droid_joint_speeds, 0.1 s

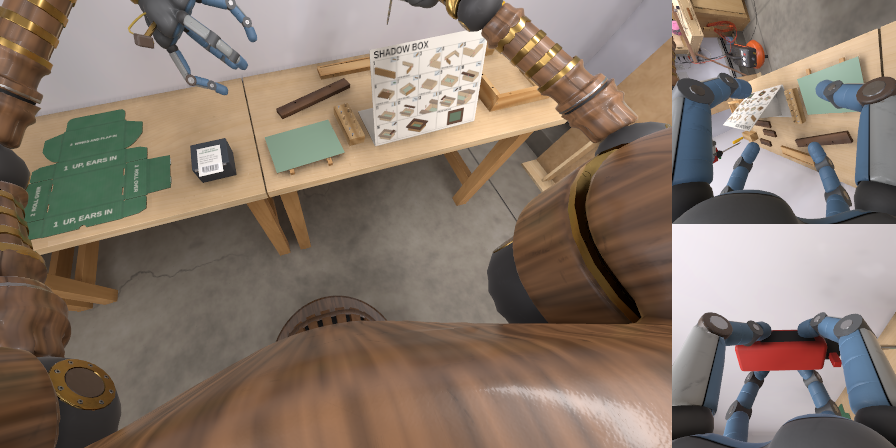R joints 72 73 -80 106 22 -21 -82, 896 -398 459, 97 24 1, -17 70 -69, 54, tips 0 -36 177, 38 0 177, -2 37 177, -39 2 177. L joints 35 78 -64 81 114 -93 -16, 724 58 367, -24 -66 -71, -49 71 -50, 114, tips 0 66 179, 67 0 179, 0 -67 179, -66 0 178. Torso joints 321. Base. Camera 95 -15 743, 41 -11 -91, -26 -97 0

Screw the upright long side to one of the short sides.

[0.00, 0.00, 0.00, 0.01, 0.00, -0.01, 0.00, 0.80, 0.000, 0.000, 0.000, 0.000, 0.000, 0.000, 0.000, 0.000, 0.000, 0.000, 0.000, 0.000, 0.01, 0.00, 0.00, 0.01, 0.00, 0.00, 0.00, 0.42, 0.000, 0.000, 0.000, 0.000, 0.000, 0.000, 0.000, 0.000, 0.000, 0.000, 0.000, 0.000, 0.000, -0.126, 0.121, 0.08]
